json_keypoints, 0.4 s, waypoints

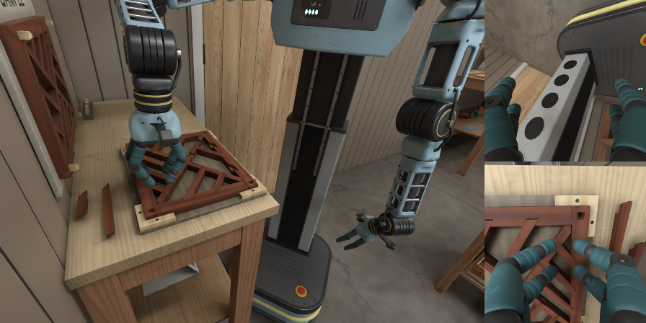R 495 -216 944, 6 -4 -100, 81 -59 7, 18, tips 19 -17 131, 19 17 131, -19 18 131, -19 -18 131. L 26 232 562, -51 -32 -80, 84 -37 -39, 112, tips 19 66 131, 19 -66 131, -19 -66 131, -19 66 131. Base. Camera 780 83 1220, -78 -33 -52, -43 90 6
{"right": {"points": [488.4, -210.9, 1064.1, 479.8, -204.8, 943.0, 510.6, -227.3, 945.7], "thumb": [18.8, -17.3, 131.1], "index": [18.6, 17.1, 131.1], "middle": [-18.6, 17.8, 131.4], "ring": [-18.6, -17.8, 130.6]}, "left": {"points": [87.1, 270.2, 658.0, 81.7, 207.9, 536.3, -29.5, 256.5, 587.6], "thumb": [18.6, 66.0, 131.1], "index": [18.6, -66.1, 131.1], "middle": [-18.6, -66.1, 131.0], "ring": [-18.6, 66.0, 131.1]}, "base": [0.0, 0.0, 0.000]}

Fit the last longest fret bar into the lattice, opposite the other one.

{"right": {"points": [527.7, -239.4, 1065.6, 518.8, -233.2, 944.5, 550.2, -256.1, 947.3], "thumb": [18.8, -17.0, 131.5], "index": [18.6, 18.2, 131.0], "middle": [-18.6, 17.9, 131.4], "ring": [-18.6, -17.9, 130.5]}, "left": {"points": [87.0, 270.4, 657.8, 81.6, 208.0, 536.1, -29.6, 256.6, 587.4], "thumb": [18.6, 66.1, 131.0], "ring": [-18.6, 66.1, 131.0]}}
